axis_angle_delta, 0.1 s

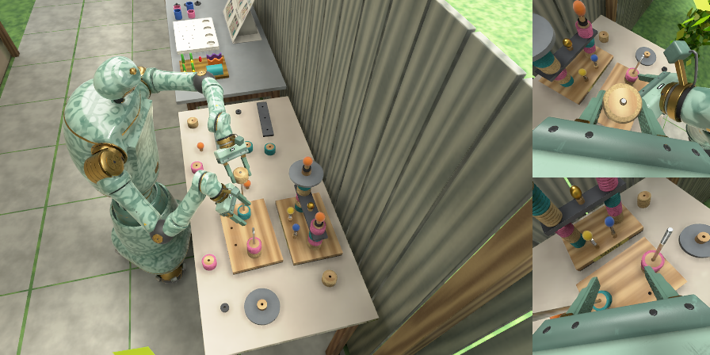R 583 -301 177, 63 -8 -77, -12 -99 0, 78. L 568 -214 286, 37 -55 -75, -83 -55 0, 54. Base. Camera 686 -1022 1309, -2 62 -79, 100 3 0

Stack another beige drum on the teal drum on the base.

right position: 0.2 0.0 -0.1; rotation: 0.99 -0.03 -0.13 0.2
left position: 0.0 -0.2 -5.8; rotation: 0.53 0.73 -0.44 1.6; gripper: 4.2
base: 0.0 0.0 0.0
